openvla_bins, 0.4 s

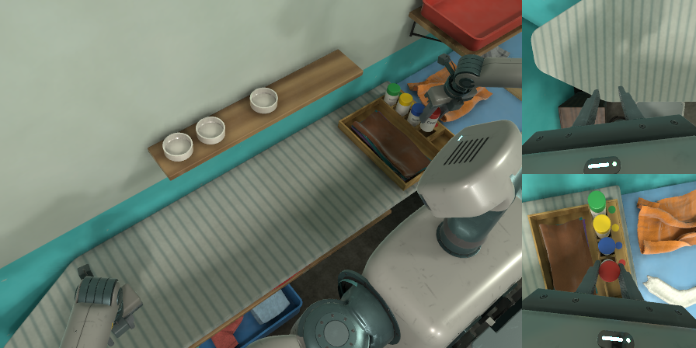R 518 -176 1605, -9 35 93, 96 -22 18, 41. L -319 354 1183, -9 50 86, 72 -56 40, 45. Base. Camera 1312, 2 -57 -82

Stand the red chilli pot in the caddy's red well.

129 129 132 128 128 128 75 128 128 128 128 128 128 90 128 128 128
